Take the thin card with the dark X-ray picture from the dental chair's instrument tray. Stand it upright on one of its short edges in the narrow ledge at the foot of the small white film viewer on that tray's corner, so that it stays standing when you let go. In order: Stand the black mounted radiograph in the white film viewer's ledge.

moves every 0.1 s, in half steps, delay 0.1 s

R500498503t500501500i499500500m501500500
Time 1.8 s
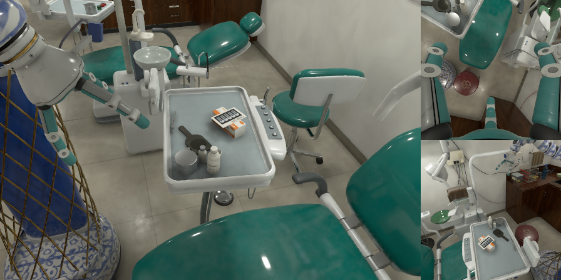C542 R461579349545588516518509402142t500418647i571541647m429541647e367539341

R500502506t500512500i490494500m510494500
R502506511497498500500
R506514524494496500500t500511499i491495499m509495499
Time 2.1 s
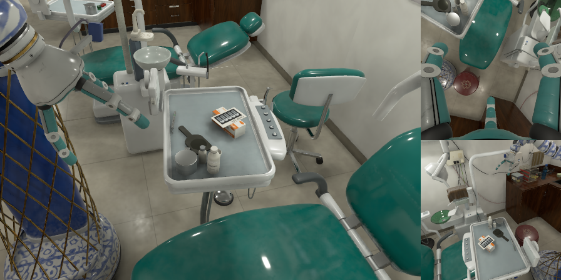C542 R461579349545588516518509402141t500421647i568539647m432539647e367539341

R510522537493494501500t500507499i491495499m509495499
R515532551492492500500t500506500i490495500m510495500
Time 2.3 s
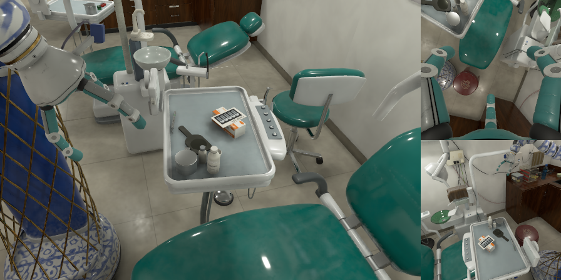C542 R461580350545588515519508402123t500430647i560535647m440535647e367539342

R519540564489490500500t500505500i490494500m510494500
R519542564487488498500t500505500i489494500m511494500
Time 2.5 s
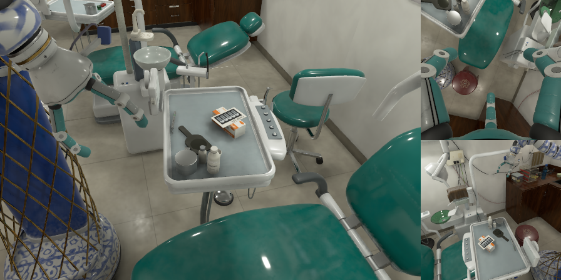C542 R462583354544588515521506402112t500435646i555532646m445532646e368539344

R518538563489490500500t500507500i490494500m510494500e551606592
R517536553489492500500t500508500i490494500m510494500e549600593
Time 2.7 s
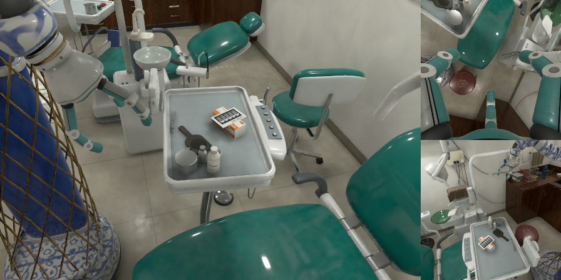C542 R464586359544589513524502403101t500438647i549528647m451528647e370543349

R515540551490492501500t500509500i490494500m510494500e551590595
R517546559489492502500t500509500i491495500m509495500e546578602
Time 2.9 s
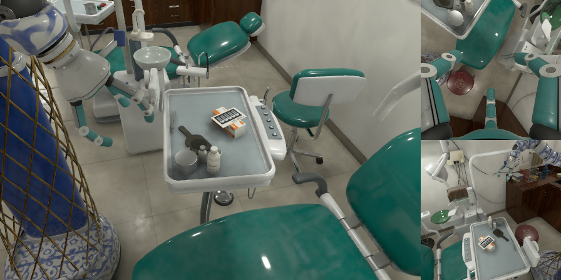C542 R465588362544589512527499404089t500442647i543525647m457525647e373550355

R519552570486490502500t500509500i496497500m504497500e543570613
R523560580483488502500t500510500i497498500m503498500e540564619
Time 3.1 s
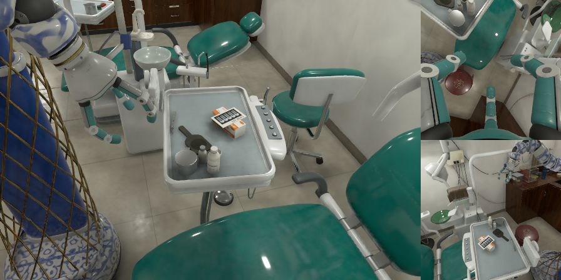C542 R467591367544589510529497404076t500448646i537522647m463522647e377558364

R527564590482486501500t500501500i498499500m502499500e536562626
R530570599480484502500t500507499i487493497m513493497e531558627
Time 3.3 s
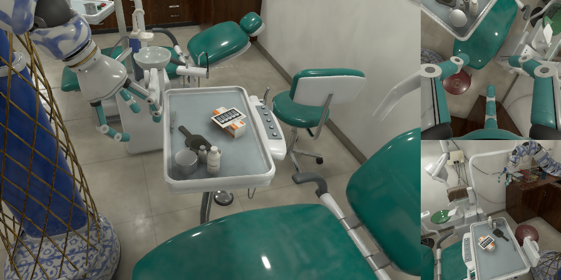C542 R469596373543590508532493406070t500454647i536520647m464520647e380563373

R532570604480482499500t500505500i499499500m501499500e529558627
R531572603480482499500t500505500e519554617
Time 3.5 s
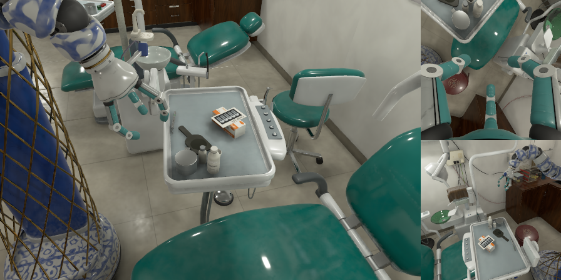C542 R471602380543590506537488408064t500455646i532519646m468519646e383568384

R530568599485482495500t500503500i505503501m495503501e511556605
R527566590487482493500t500501500e504558595
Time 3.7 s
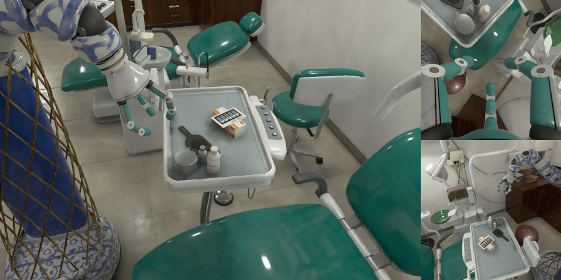C542 R474608389542590503542483411059t500460646i531518646m469518646e385573394

R527564587492480488500e497564588
R524562581495480486500e495568582
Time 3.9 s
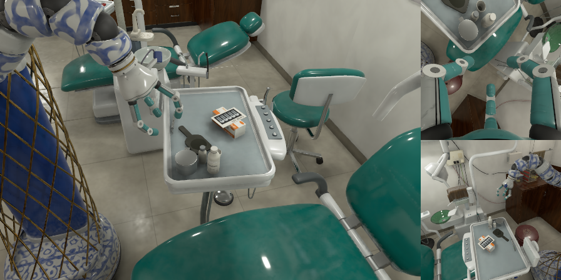C542 R477614397544590502547479414061t500461646i533519646m467519646e386578402

R524562581498480483500e486568573
R526564580502478479500e487582570
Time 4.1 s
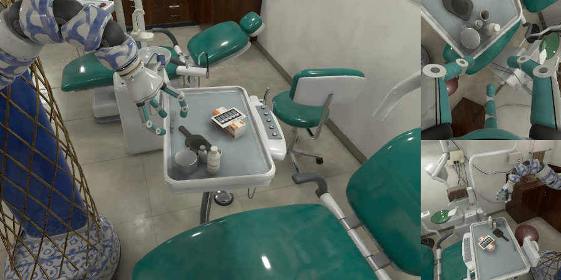C542 R479620404547588503551476417062t500461646i534519646m467519646e386583409

R524566579505476476500e488592563
R524570579509474475500e488606552
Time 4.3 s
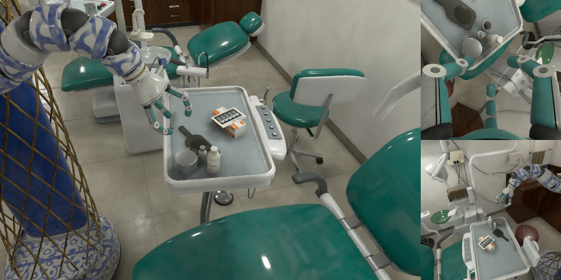C542 R481625411551586507555474421062t500461646i534519646m466520646e385589415

R527566579509474472500e482596536
R527570581509472472500e474586522
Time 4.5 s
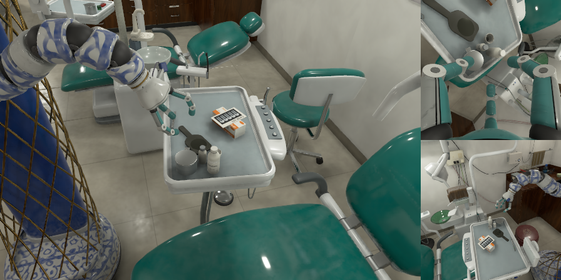C542 R484631418556582513559472424062t500461646i534520646m466520646e384598419

R529568580509474472500e474572511
R526566577511474473500e476566501
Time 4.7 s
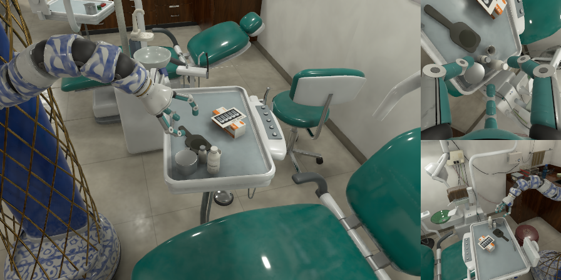C542 R487637425561577520563469428062t500461646i534520646m466520646e382606421

R526566577511474473500
R523560571511476473500
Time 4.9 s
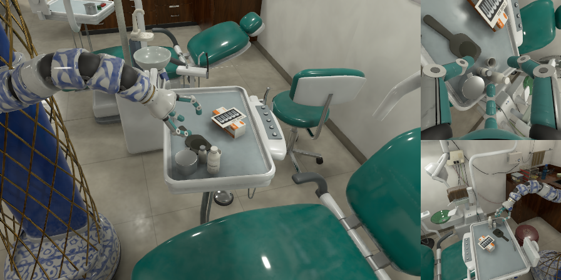C542 R489643432564572527566466432062t500461646i534520646m466520646e381611422

R522552562511478476500
R517544553509482480500
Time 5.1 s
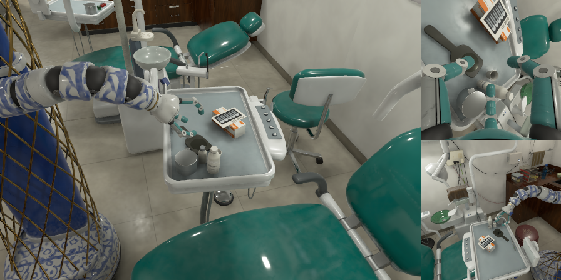C542 R492648438567566533568463436062t500461646i534520646m466520646e379616421

R514532541508484485500
R510524531506488489500
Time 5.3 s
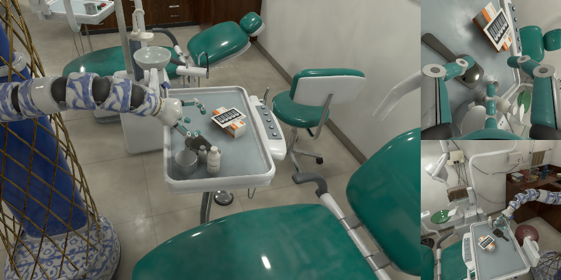C542 R493653443569561539569461439062t500461646i534520646m466520646e379619419

R506514521503492492500
R504506510503496494500
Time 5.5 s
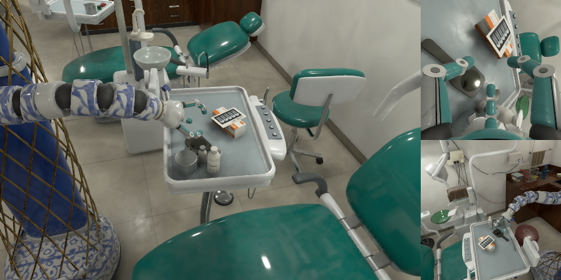C542 R494655447569558543570460442062t500461646i534520646m466520646e379621417

hold
hold
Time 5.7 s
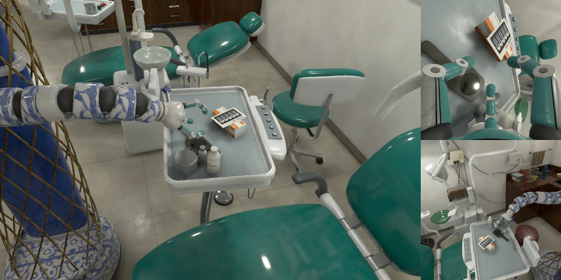C542 R495656448570557544570458442062t500461646i534520646m466520646e380621416

hold
hold
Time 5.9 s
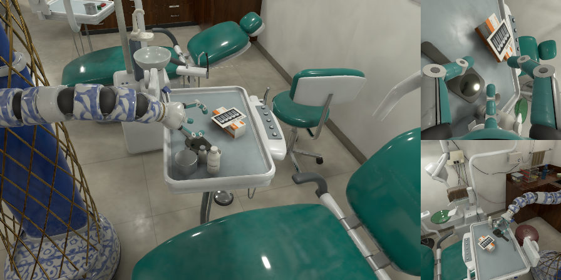C542 R495656448570556545570459442062t500461646i534520646m466520646e380621416

hold
R497496503
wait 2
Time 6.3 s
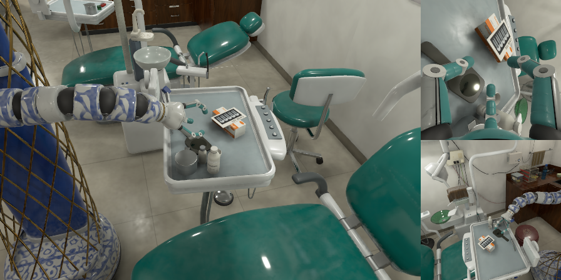C542 R495656448570556545570459442062t500461646i534520646m466520646e380621416

hold
R505508506502498496500t500505500i495497500m505497500
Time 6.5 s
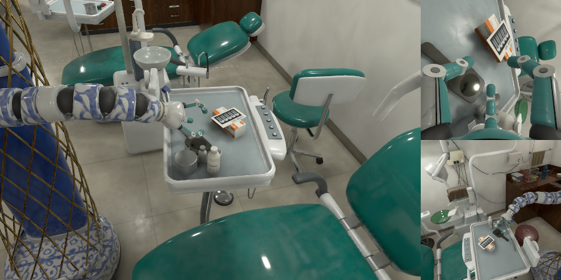C542 R495656448570556545570459442062t500461646i534520646m466520646e379621416

R512518510504496493500t500511500i490494500m510494500
R524538516507492487500t500511500i490494500m510494500e518520461
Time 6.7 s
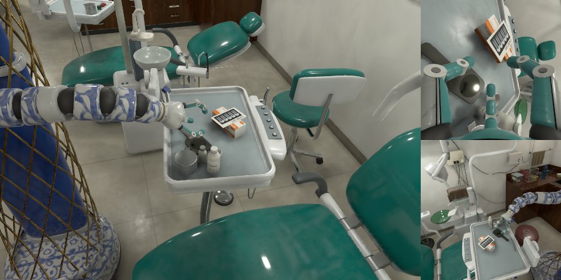C542 R496657449570555546570458443057t500463646i532518646m468518646e380621416

R532550519510490485500t500511500i490494500m510494500e528530457
R536554524513490482500t500503500i495497499m505497499e534530457
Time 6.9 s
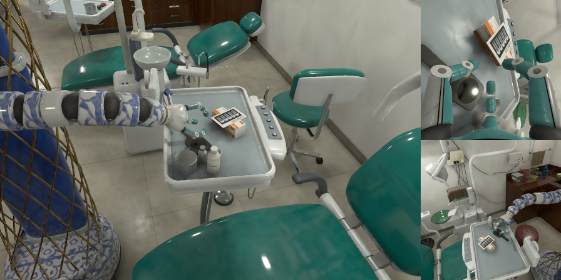C542 R498660451570552549570457444041t500471646i525514647m475514647e381622413

R540542520513494482500t500511496i486492494m514492494e538524467
R540532520512498483500t500504499i494497498m506497498e536520486
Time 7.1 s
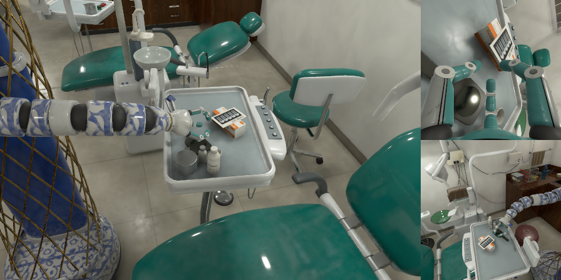C542 R501664453571546553570456444033t500474646i521512646m479512646e384625409

R539522524510500485500t500512496i486492494m514492494e537520504
R540506525507502487500t500500501i500500501m500500501
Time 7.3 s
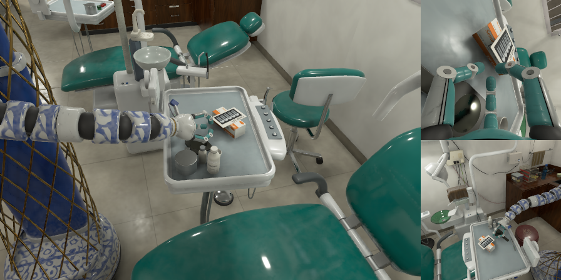C542 R505667454573541555568454443020t500480644i514508643m486508643e387627407

R535500525t500507498i492495497m508495497
R528496521t500493503i510505505m490505505
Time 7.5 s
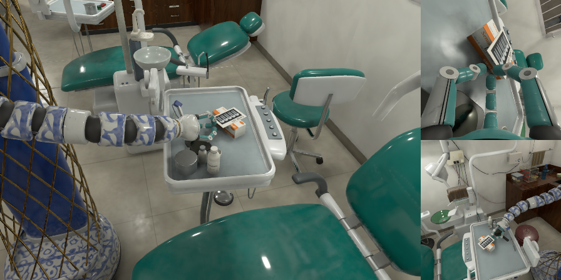C542 R508668457574537556567454442012t500483644i511506642m489506642e390628408

R518492513i509505504m491505504
R510494507t500493503
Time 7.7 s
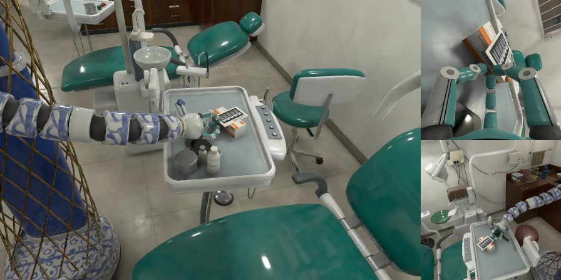C542 R511667458575536556566453441016t500482645i513507644m487507644e393627409

hold
hold
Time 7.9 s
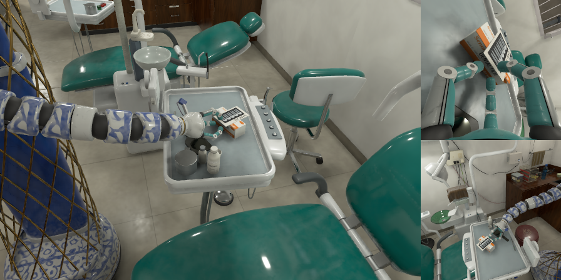C542 R512667459575536556566453441028t500477646i519511646m481511646e394626410

hold
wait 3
R497500500
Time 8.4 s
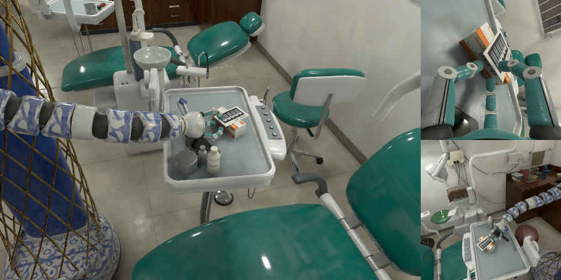C542 R512667459575536555566453441030t500477647i520511646m480511646e395625410

hold
hold
R497498500
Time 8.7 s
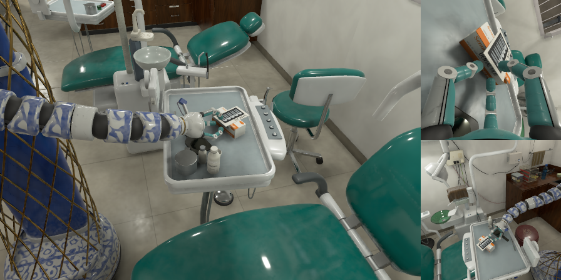C542 R512667459575536555566453441030t500477647i520511646m480511646e395626410

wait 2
R500498503
R504498504501498499500
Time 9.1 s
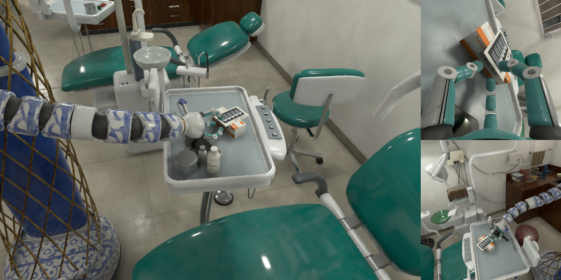C542 R511667459575536555566453441030t500477647i520511646m480511646e394626410

R507498507
R510498507
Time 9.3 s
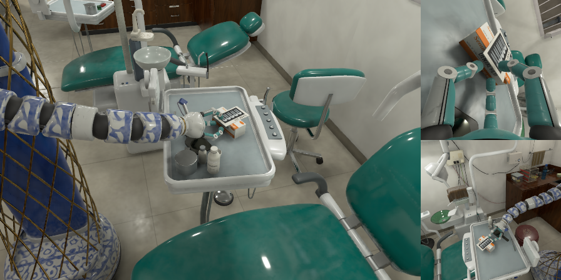C542 R512667459575536556566453441030t500477647i520511646m480511646e395626410

R508498509501498499500
R508498506
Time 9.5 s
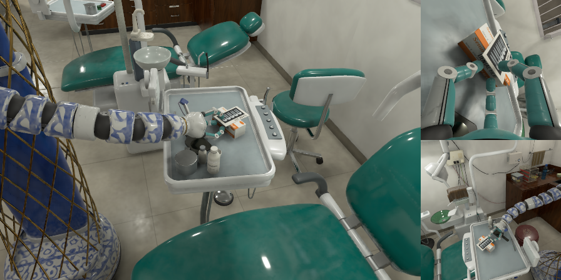C542 R513667460575535556566453442030t500477647i520511646m480511646e396625411

R507496507
R506496503500500497500
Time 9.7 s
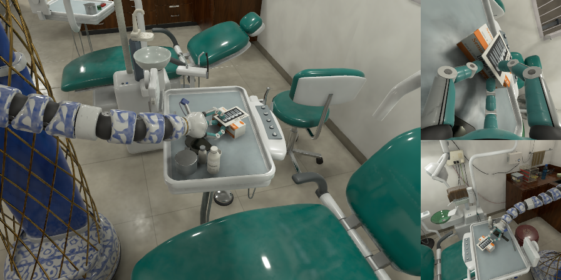C542 R514667460574535557567453442030t500477647i520511646m480511646e397625411

hold
R499498501
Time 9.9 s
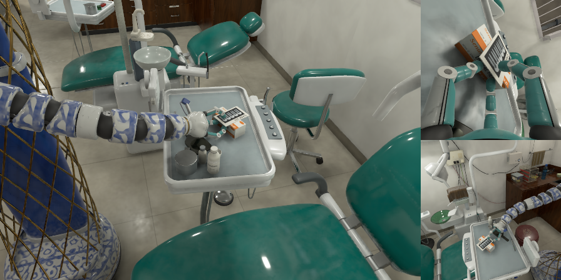C542 R514667461574534557566453442030t500477647i520511646m480511646e398624412

R497498500
hold
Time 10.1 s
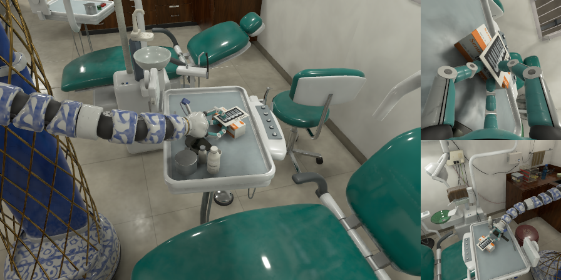C542 R514667461575534557566453442030t500477647i520511646m480511646e398625412

Rt500502500i499500500m501500500
Rt500506500i496498500m504498500
hold
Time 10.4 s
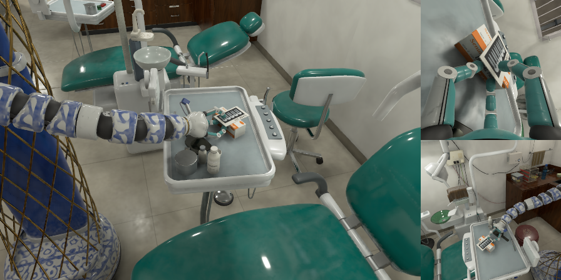C542 R514667461575534557566453442029t500477647i520511646m480511646e398625412

Rt500506500i496498500m504498500
Rt500505500i496498500m504498500
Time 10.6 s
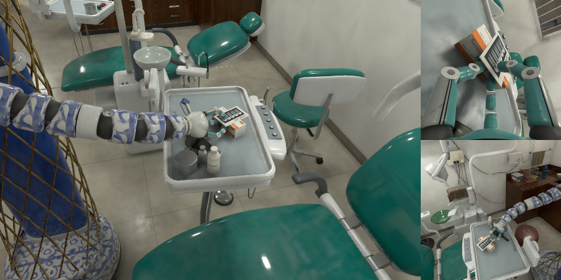C542 R514667461575534557566453442023t500481647i517510646m483510646e398625412

Rt500505500i496498500m504498500
Rt500505500i496498500m504498500
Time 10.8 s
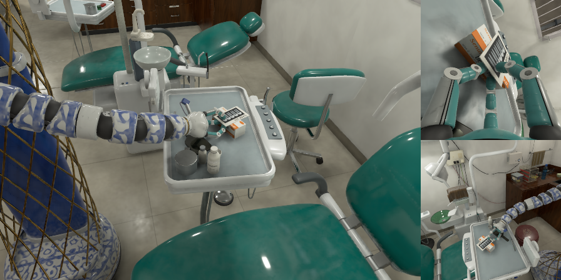C542 R514667461575534557566453442018t500484647i515509646m485509646e398625412

Rt500505500i496497500m504497500
Rt500505500i496497500m504497500
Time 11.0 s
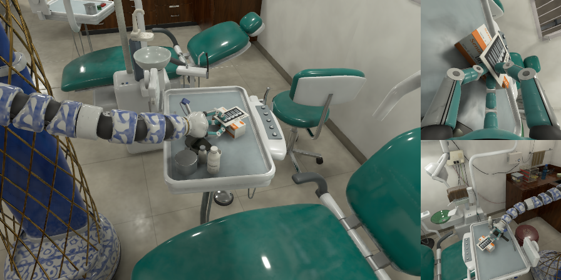C542 R514667461575534557566453442013t500487647i513508647m487508647e398625412

Rt500506500i496497500m504497500
Rt500506500i500500499m505498500
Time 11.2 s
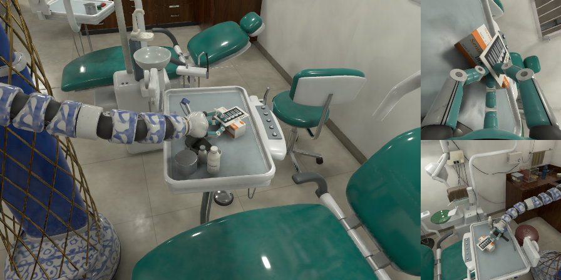C542 R514667461575534557566453442007t500490647i511507647m489506647e398625412

Rm505498500
Rt500503499i501500499m505497500
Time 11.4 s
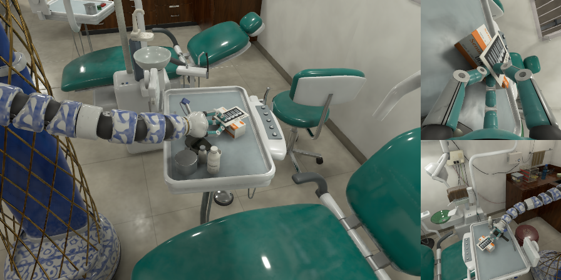C542 R514667461575534557566453442004t500493648i511506647m491505647e398625412

Rt500505497i494496498m504497497
Rt500509494i488493494m510493492
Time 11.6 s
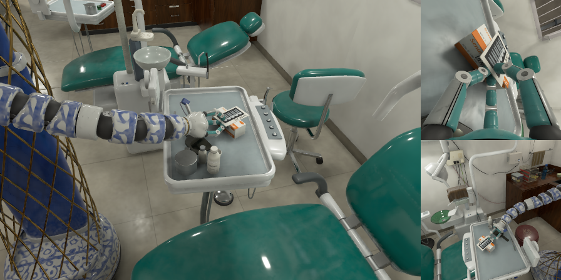C542 R514667460575534557566453442003t500494648i512507647m493505648e398625412

Rt500514492i482490490m515490488
Rt500514492m516490489
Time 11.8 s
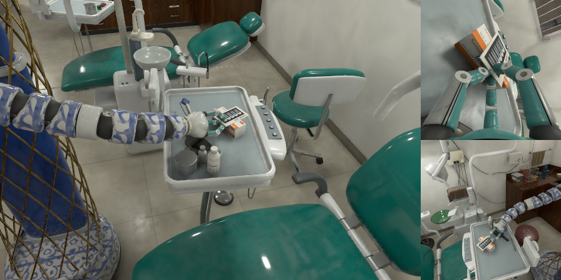C542 R514667460575534557566453442001t500495647i510506646m494505647e398625412

R499496501i484490490m515490489
R499490501500502503500
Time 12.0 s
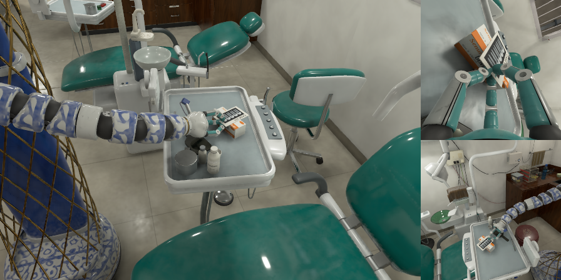C542 R514667461575534557566453442000t500496646i509506646m494505646e398625412

R496480504498502507500e496488498
R494466505498504510500e490490504
